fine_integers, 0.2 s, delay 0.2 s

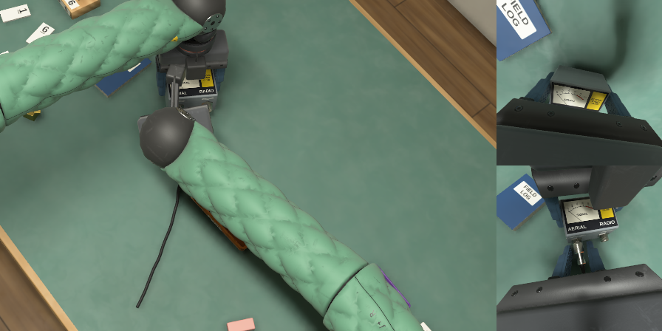R 923 -207 30, 61 4 -79, 35 -91 23, 28. L 990 -206 28, -7 -3 -100, 38 -93 0, 85. Camera 286 -305 1184, 45 -3 -89, 21 -97 13
92250,-20693,3014,28105,6364,9738,2797,98998,-20617,2822,30693,5979,-1080,8480

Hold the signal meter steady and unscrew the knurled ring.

92263,-20749,3004,35293,4020,9730,2797,98961,-20580,2720,30736,5983,-1108,7485
